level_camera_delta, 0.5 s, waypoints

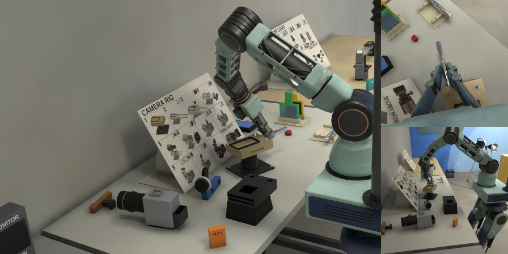R 191 779 1801, 45 85 27, 51 0 -86, 16. Base. Camera 870, -4 38 93, 100 10 0

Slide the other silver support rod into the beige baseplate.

R490480495500499500511 B500500500
